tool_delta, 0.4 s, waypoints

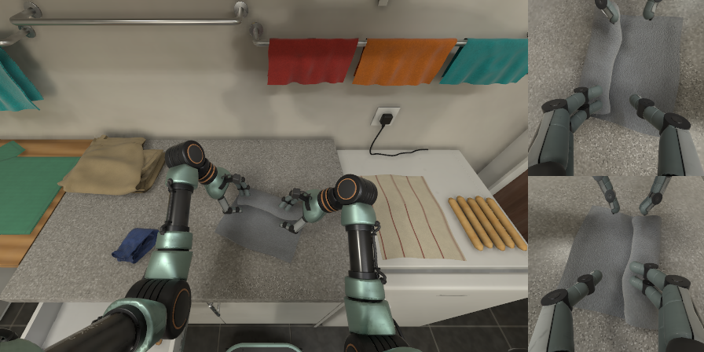R 61 612 349, -62 77 19, 13 -13 98, 38, tips 0 -28 146, 12 27 146, -12 27 147. L -71 614 399, 51 86 3, -24 17 -96, 37, tips 0 28 146, 12 -27 146, -12 -27 147. Base. Head 0 50. Camera 836, 0 78 63, 100 0 0

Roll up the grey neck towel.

R504490495499500499501t500500500i500500500m500500500 L505509494501500501501t500500500i500500500m500500500 B424504520
